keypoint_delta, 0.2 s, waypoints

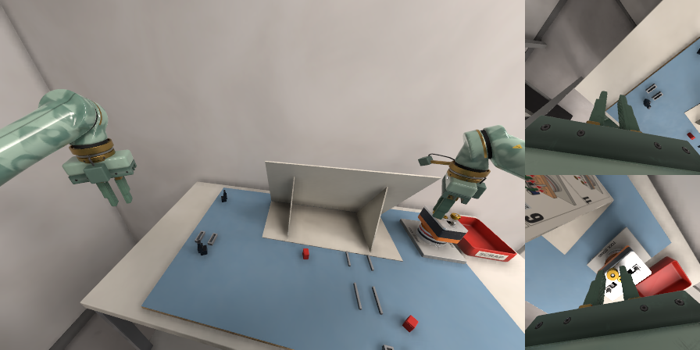R 522 359 388, 0 100 0, 66 0 75, 26. L -363 285 352, 0 100 0, 93 0 38, 20. Base. Head -8 31. Camera 493, 0 52 86, 100 0 0

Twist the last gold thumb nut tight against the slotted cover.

R500500500525499514475499484 L500500500 B500500500
